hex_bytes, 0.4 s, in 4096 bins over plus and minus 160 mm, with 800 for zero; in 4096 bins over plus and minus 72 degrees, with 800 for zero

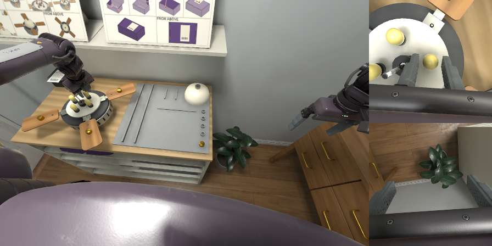R 420 405 238, 0 100 0, -98 0 18, 110. L -504 522 520, -35 91 22, 51 -1 86, 34. Base. Head 10 57. Camera 1498, 0 84 54, 100 0 0

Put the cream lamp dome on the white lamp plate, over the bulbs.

80080080080080080000085582E6967F280A82AB04800800800800800
